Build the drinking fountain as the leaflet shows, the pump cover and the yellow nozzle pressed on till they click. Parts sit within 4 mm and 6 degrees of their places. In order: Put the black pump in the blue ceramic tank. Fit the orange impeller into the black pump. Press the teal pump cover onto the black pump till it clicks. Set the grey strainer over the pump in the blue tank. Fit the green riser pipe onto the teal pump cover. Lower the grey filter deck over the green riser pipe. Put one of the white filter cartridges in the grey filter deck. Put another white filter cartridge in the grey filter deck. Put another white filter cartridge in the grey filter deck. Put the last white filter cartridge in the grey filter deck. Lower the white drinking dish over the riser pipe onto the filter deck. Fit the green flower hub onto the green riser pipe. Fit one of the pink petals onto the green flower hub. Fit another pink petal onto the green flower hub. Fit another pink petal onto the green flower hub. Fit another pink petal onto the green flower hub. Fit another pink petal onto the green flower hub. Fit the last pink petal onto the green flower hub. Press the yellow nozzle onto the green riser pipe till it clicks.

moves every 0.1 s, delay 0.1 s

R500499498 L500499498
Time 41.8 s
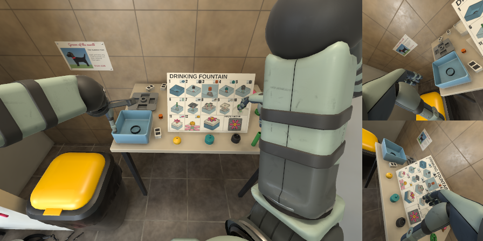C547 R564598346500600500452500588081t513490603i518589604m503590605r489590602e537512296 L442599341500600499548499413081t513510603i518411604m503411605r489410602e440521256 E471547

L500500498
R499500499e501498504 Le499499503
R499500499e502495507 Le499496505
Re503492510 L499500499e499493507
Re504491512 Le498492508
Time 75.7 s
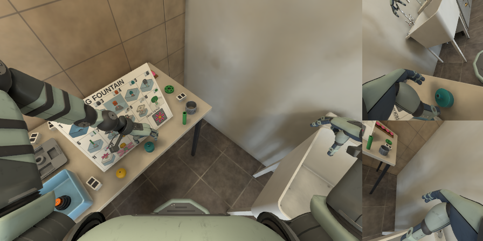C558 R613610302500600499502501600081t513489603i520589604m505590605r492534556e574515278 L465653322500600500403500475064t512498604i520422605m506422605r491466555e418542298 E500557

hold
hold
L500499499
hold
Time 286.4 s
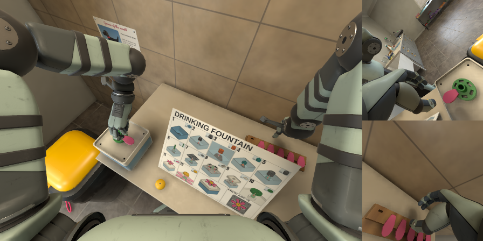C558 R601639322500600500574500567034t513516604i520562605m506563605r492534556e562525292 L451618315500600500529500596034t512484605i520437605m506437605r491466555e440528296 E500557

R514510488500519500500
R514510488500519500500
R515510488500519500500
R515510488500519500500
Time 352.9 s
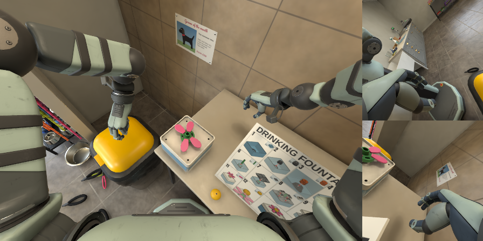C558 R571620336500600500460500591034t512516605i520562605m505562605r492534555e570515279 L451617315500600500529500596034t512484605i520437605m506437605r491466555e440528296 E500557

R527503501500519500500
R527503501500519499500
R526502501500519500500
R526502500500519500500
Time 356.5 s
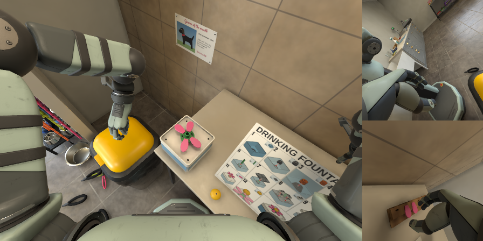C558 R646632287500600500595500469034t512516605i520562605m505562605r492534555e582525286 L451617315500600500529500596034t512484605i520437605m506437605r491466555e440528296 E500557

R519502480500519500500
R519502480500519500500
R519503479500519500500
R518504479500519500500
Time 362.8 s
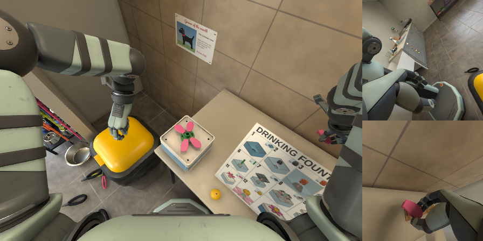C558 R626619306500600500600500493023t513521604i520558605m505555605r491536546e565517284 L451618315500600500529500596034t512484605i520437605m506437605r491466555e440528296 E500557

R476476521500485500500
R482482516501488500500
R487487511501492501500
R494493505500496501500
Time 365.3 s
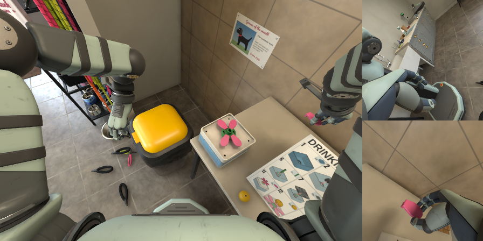C558 R616609316500600500599500516023t513521604i520558605m505555605r491536546e555510277 L451618315500600500529500596034t512484605i520437605m506437605r491466555e441528296 E500557

hold
hold
R499500500500499500500
R494502503500496500500
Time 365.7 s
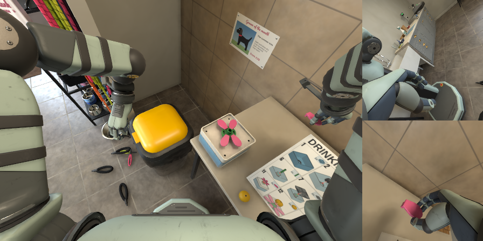C558 R616609317500600500599500516023t513521604i520558605m505555605r491536546e555510277 L451618315500600500529500596034t512484605i520437605m506437605r491466555e440528296 E500557

R488505509500492500500
R482509516500488499500
R478512520500485499500
R475513522501483500500
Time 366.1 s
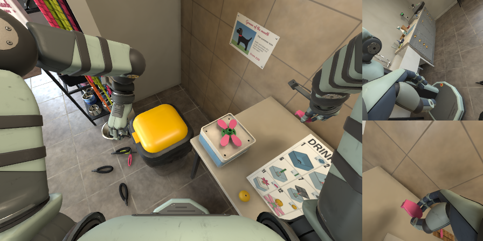C558 R611613322501600500595499530023t513521604i520558605m505555605r491536546e554512279 L451618315500600500529500596034t512484605i520437605m506437605r491466555e440528296 E500557

R474513523501481500500
R474514520500481500500
R473514517500481500500
R472514510500481500500
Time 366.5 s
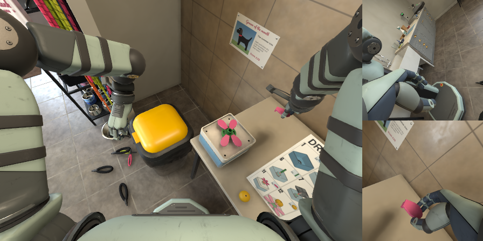C558 R600619332501600500583500555023t513521604i520558605m505555605r491536546e552515283 L451618315500600500529500596034t512484605i520437605m506437605r491466555e440528296 E500557

R471514504500482501500
R470513497501482501500
R469513490501482500500
R468514486500481500500
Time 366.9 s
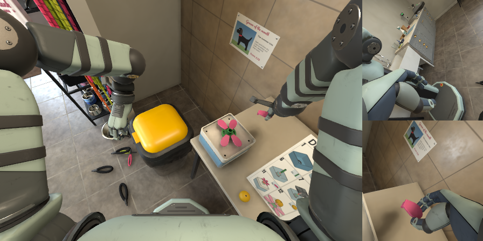C558 R587626334500600500564500577023t513521604i520558605m505555605r491536546e550517285 L451618315500600500529500596034t512484605i520437605m506437605r491466555e440528295 E500557

R469514484500481500500
R471513484500483500500
R473512486500485500500
R479509489500488500500
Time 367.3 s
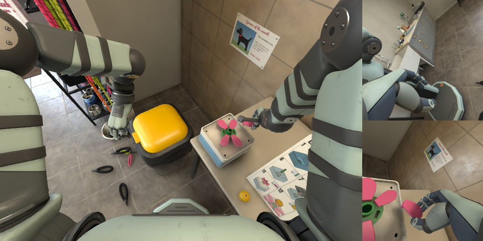C558 R573632328500600500541500591023t513521604i520558605m505555605r491536546e548518286 L451618315500600500529500596034t512484605i520437605m506437605r491466555e440528296 E500557

R485506491500491501500
R492503494500495501500
hold
hold
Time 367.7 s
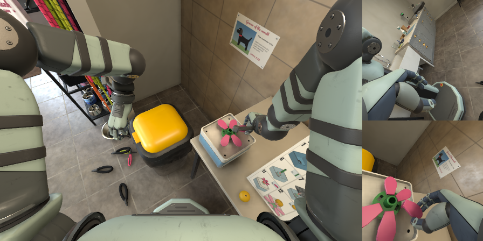C558 R568634325500600500531500595023t513521604i520558605m505555605r491536546e549519287 L451618315500600500529500596034t512484605i520437605m506437605r491466555e440528296 E500557

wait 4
R501500499
hold
hold
hold
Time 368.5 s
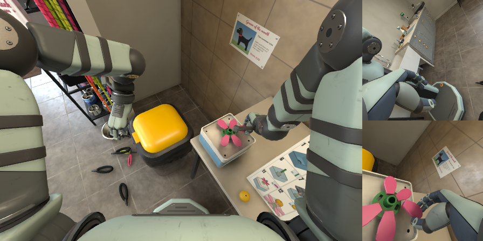C558 R568634325500600500531500595023t513521604i520558605m505555605r491536546e549519287 L451618315500600500529500596034t512484605i520437605m506437605r491466555e440528296 E500557

R497500498500498498500
R495501497500496496500
R494502496500495496500
R495502496500496496500
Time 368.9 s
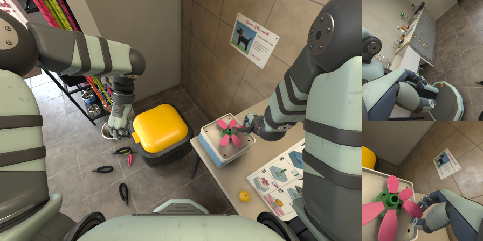C558 R567635325503600500527499596023t513521604i520558605m505555605r491536546e547519287 L451618315500600500529500596034t512484605i520437605m506437605r491466555e440528296 E500557

R497501497501497498500
hold
R501499499500500500500
hold
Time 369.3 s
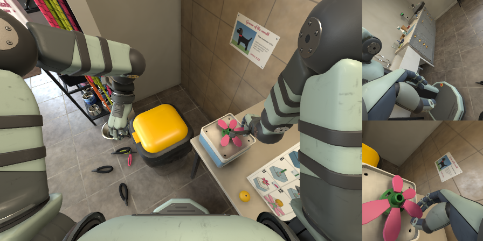C558 R566636324506600501523498597023t513521604i520558605m505555605r491536546e545520288 L452618315500600500529500596034t512484605i520437605m506437605r491466555e441528296 E500557

hold
R499500500
hold
R500500500
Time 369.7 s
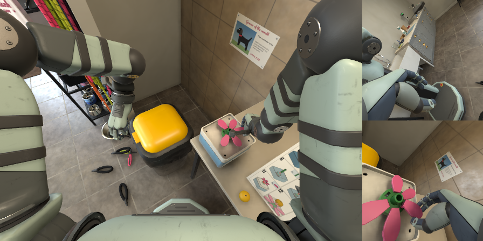C558 R566636324506600501523498597023t513521604i520558605m505555605r491536546e544520288 L452618315500600500529500596034t512484605i520437605m506437605r491466555e441528296 E500557

R501501500
R501502500
R501502500
R501502500
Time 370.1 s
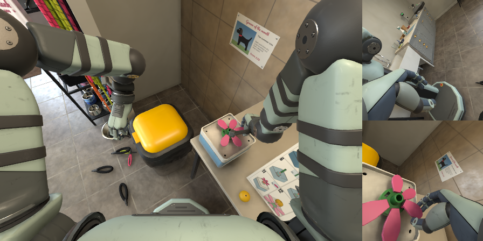C558 R566636325506600501523498597023t513521604i520558605m505555605r491536546e545521288 L451618315500600500529500596034t512484605i520437605m506437605r491466555e440528296 E500557

R501502500
R500501499500500498500
R500500498500500496500e493503501
R499501498e499502502
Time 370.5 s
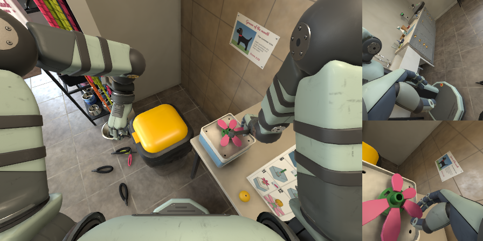C558 R566637325508600500523498597023t513521604i520558605m505555605r491536546e544522289 L451618315500600500529500596034t512484605i520437605m506437605r491466555e440528296 E500557

R499502499500500499500e503503503
R501503499e506503504
R501503499500500501500
R501504499500500503500
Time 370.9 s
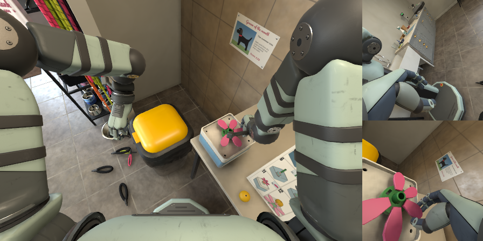C558 R566638325510600500523498597023t513521604i520558605m505555605r491536546e545523290 L452618315500600500529500596034t512484605i520437605m506437605r491466555e441528296 E500557

R501504499500500504500
R501502499500500504500
hold
R500499499501500502500
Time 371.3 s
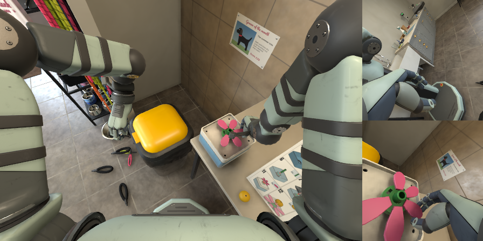C558 R566640325504600500523499597023t513521604i520558605m505555605r491536546e550523291 L451618315500600500529500596034t512484605i520437605m506437605r491466555e440528296 E500557

hold
R500500499500500501500
R500500499500500502500t503511498i498491498
hold
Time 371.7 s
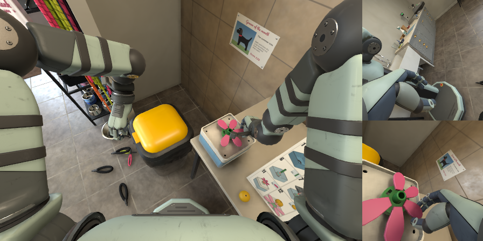C558 R567640325502600501523499597023t513521604i520558605m505555605r491536546e552523291 L452618315500600500529500596034t512484605i520437605m506437605r491466555e440528296 E500557

R500500499500500501500
R500500499500500501500
R500500499500500502500t501512497i499492498
hold
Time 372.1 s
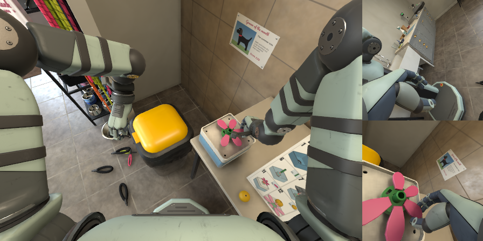C558 R567640325500600501523499597024t514520605i519557606m505555605r491536546e555523291 L451618315500600500529500596034t512484605i520437605m506437605r491466555e440528296 E500557

R500499499500500501500
R500499499500500501500
hold
Rt500512498
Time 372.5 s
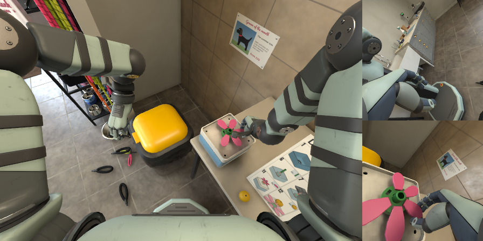C558 R566640325498600500523500597024t514520604i519557606m505555605r491536546e557523291 L451618315500600500529500596034t512484605i520437605m506437605r491466555e440528296 E500557

hold
Rt500509498i499494498m500498499
Rt500503500i500498500m500499500
Rt501500500i500501500m500501500
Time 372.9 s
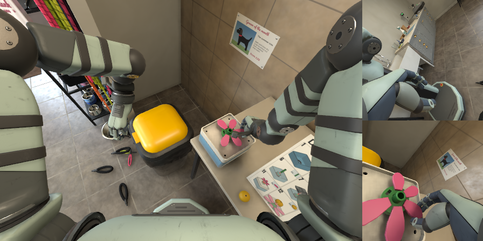C558 R566640325498600500523500597024t513520605i519557605m505555605r491536546e557523291 L451618315500600500529500596034t512484605i520437605m506437605r491466555e440528296 E500557

Rt501499500
Ri500501500m500501500
Rt500499500i500501500m500501500
Rt500497500i500503500m500503500
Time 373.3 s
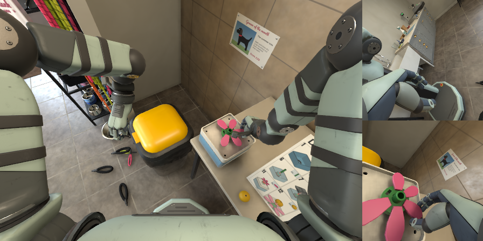C558 R566640325498600500523500597027t514518605i520559606m505556605r491536546e557523291 L451618315500600500529500596034t512484605i520437605m506437605r491466555e440528296 E500557

Rt500496499i500504500m500504500
Rt500497500m500505500r500499502
Rt499500500r500498505
R500498499r501498505
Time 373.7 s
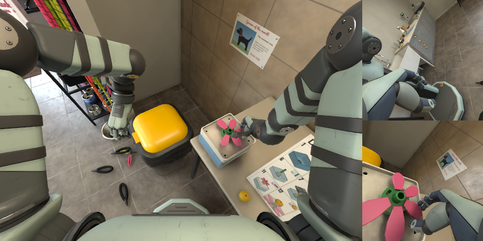C558 R566640325498600500523500597035t514515605i520563606m505561605r491536547e557523291 L451618315500600500529500596034t512484605i520437605m506437605r491466555e440528296 E500557

R500488499500500499500r501498505
R502477500500502499500i500499500r500500504
R508476506500508499500r500500504
R515481513500514499500
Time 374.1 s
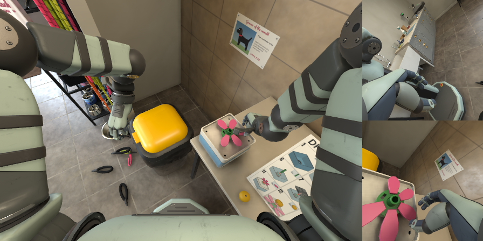C558 R567634325499600500526500596034t513516605i520563606m505562605r492534553e555519287 L451618315500600500529500596034t512484605i520437605m506437605r491466555e440528296 E500557

R519487518500517499500
R521492520500518500500
R522495520499519500500
R522495519500519500500
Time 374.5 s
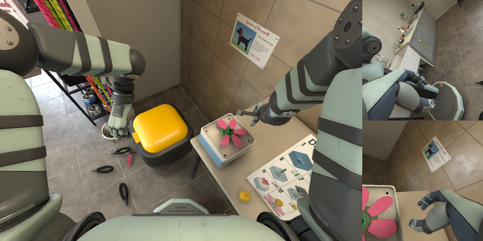C558 R576629334500600500550500586034t513516605i520562606m505562605r492534555e551517285 L452618315500600500529500596034t512484605i520437605m506437605r491466555e441528296 E500557

R521494518500519500500
R521493518500519499500
R520494518500519499500
R520494519500518500500
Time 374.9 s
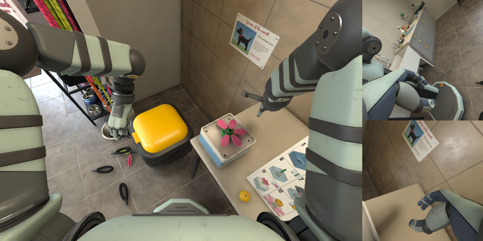C558 R586627342500600500573500568034t513516605i520562606m505562605r492534555e549520288 L451618315500600500529500596034t512484605i520437605m506437605r491466555e440528296 E500557

R520494518500517500500
R519495515501516500500
R514496511501513500500
R510497508500509500500
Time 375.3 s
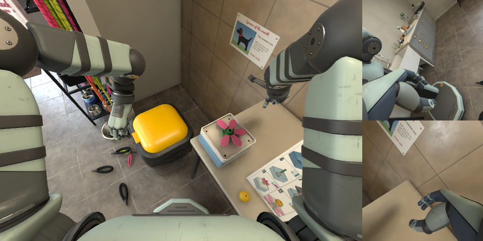C558 R594625350500600500588500547034t513516605i520562606m505562605r492534555e551524292 L451618315500600500529500596034t512484605i520437605m506437605r491466555e440528295 E500557

R505498504
R501498500500501500500
hold
hold
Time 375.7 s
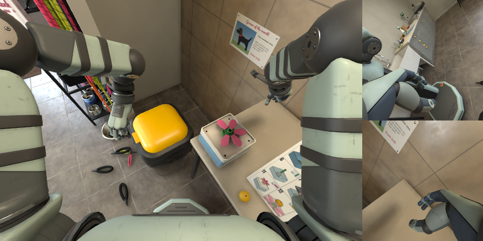C558 R596624351500600500591500542034t513516605i520562606m505562605r492534555e552526293 L451618315500600500529500596034t512484605i520437605m506437605r491466555e440528295 E500557

hold
B501500494
B504500484
B507500473
R501501500 B510500462
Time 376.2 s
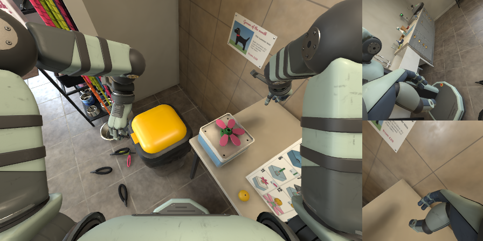C558 R596624352500600500591500542034t513516605i520562606m505562605r492534555e552526294 L452618315500600500529500596034t512484605i520437605m506437605r491466555e441528296 E500557

B513501452
B515501443
B516500436
B517499431
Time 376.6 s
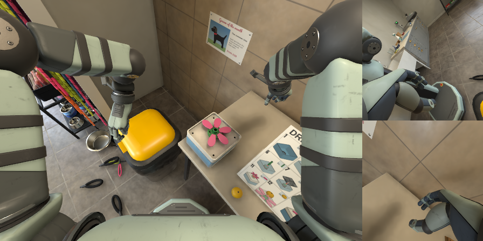C558 R596624352500600500591500542034t513516605i520562606m505562605r492534555e552526294 L452618315500600500529500596034t512484605i520437605m506437605r491466555e441528296 E500557

B518500427
B519500424
B520500423
B520500423
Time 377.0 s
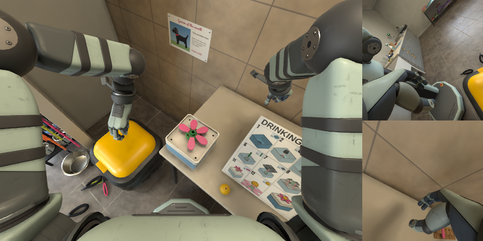C558 R596624351500600500591500542034t513516605i520562606m505562605r492534555e552526293 L451618315500600500529500596034t512484605i520437605m506437605r491466555e440528296 E500557

B518500427
B517499431
B516500437
B515500444
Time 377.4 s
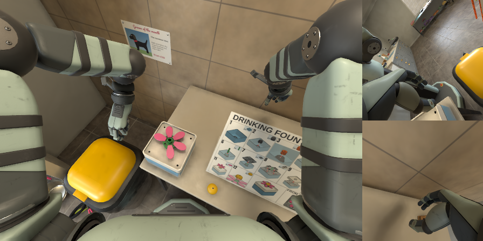C558 R596624351500600500591500542034t513516605i520562606m505562605r492534555e552526293 L452618315500600500529501596034t512484605i520437605m506437605r491466555e440528295 E500557

B512500452
B509500463
B507500473
B504500484
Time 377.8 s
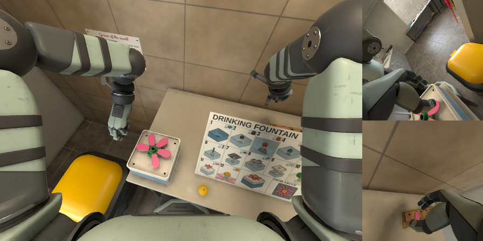C558 R596624351500600500591500542034t513516605i520562606m505562605r492534555e552526293 L451618315499600500529501596034t512484605i520437605m506437605r491466555e440528295 E500557

hold
hold
R502504497500504500500 B500500500
R507510495500508500500
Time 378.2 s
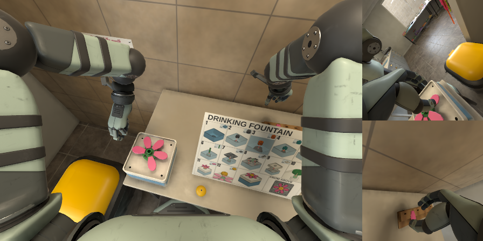C558 R596624351500600500591500542034t513516605i520562606m505562605r492534555e552526293 L451618315500600500529500596034t512484605i520437605m506437605r491466555e440528295 E500557

R513517494500511500500
R516521493500514500500
R517523492500516500500
R518523491500517500500
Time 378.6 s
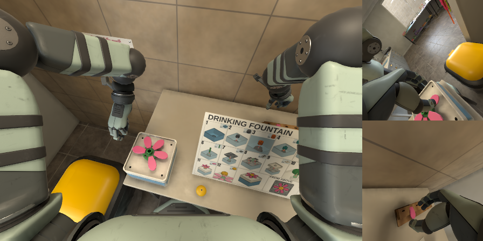C558 R601631349500600500596500527034t513516605i520562606m505562605r492534555e554532297 L451618315500600500529500596034t512484605i520437605m506437605r491466555e440528295 E500557

R518523490500518500500
R517524490500518500500
R517525490500517499500
R518524491500517500500
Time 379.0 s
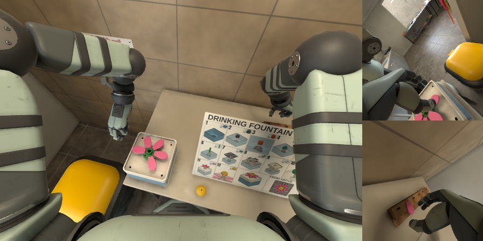C558 R609642345500600500600500500034t513516605i520562606m505562605r492534555e560542303 L451618315500600500529500596034t512484605i520437605m506437605r491466555e440528295 E500557

R518524491500518500500
R518524490500518500500
R516522491500516500500
R514519492501514500500
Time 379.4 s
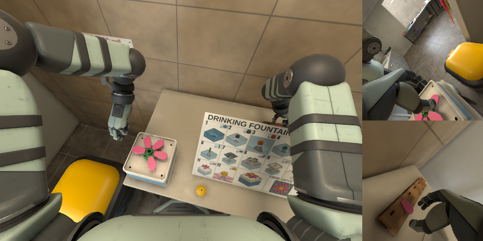C558 R617653341500600500596500473034t513516605i520562606m505562605r492534555e566554306 L451618315500600500529500596034t512484605i520437605m506437605r491466555e440528295 E500557

R511515493501511500500
R508510495500508500500
R503504497
hold
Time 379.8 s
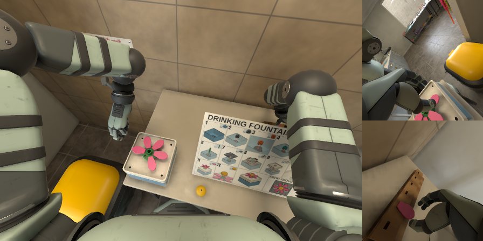C558 R622660339500600500590500457034t513516605i520562606m505562605r492534555e570563307 L451618315500600500529500596034t512484605i520437605m506437605r491466555e440528295 E500557

hold
hold
R500499499
R500503499
R499511497
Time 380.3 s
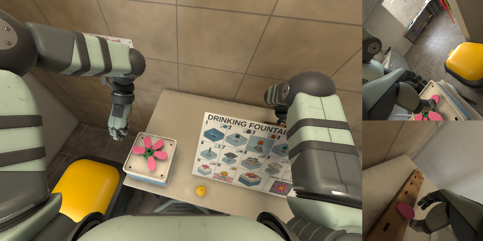C558 R622661339500600500590500456034t513516605i520562606m505562605r492534555e570563307 L451618315500600500529500596034t512484605i520437605m506437605r491466555e440528295 E500557

R499514498
R499511499500500499500
R499507500
R500504502
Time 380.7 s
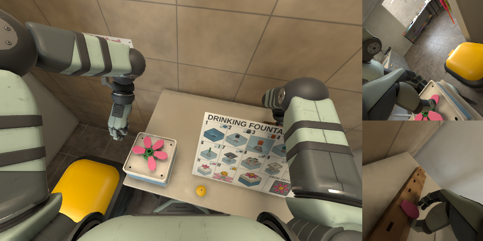C558 R622666339500600500590500456034t513516605i520562606m505562605r492534555e570568307 L451618315500600500529500596034t512484605i520437605m506437605r491466555e440528295 E500557

R500502502
R500500501
hold
Rm500501500
